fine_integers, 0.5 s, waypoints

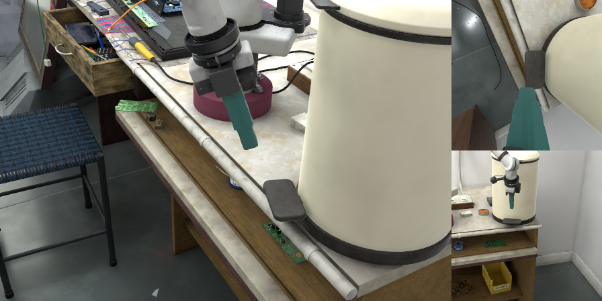R 375 122 914, -13 30 -94, -29 90 33, 0. Camera 1011 260 1320, -81 -22 -55, -28 96 3
37544,12229,91414,4840,-29811,-4999,0

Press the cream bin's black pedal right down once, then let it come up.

35982,16710,86296,6498,-28918,-6829,22
